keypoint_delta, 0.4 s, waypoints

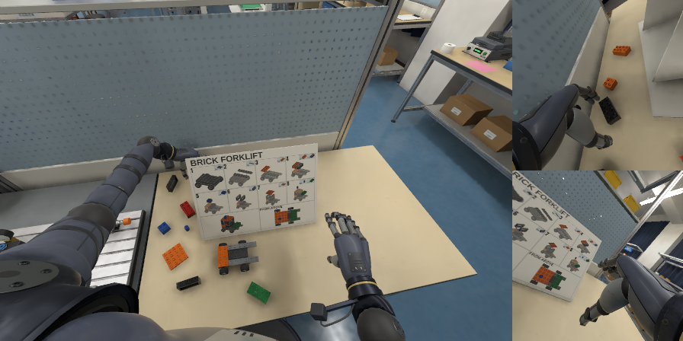R 203 542 219, 0 77 64, 0 -64 77, 96, tips 15 -12 123, 21 106 124, 4 106 125, -13 107 122, -28 104 102. L -254 656 557, 9 100 -2, -77 6 -64, 77, tips 15 -1 124, 24 -93 125, 6 -93 125, -10 -40 66, -21 -39 60. Base. Head 15 50. Camera 1508, 0 76 65, 100 0 0

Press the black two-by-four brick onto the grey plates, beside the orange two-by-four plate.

R500500500501501500501500500t500500500i500500500m500500500r500500500l500500500 L534504509490495486489506501t500500500i500500500m500499500r500500500l500500500
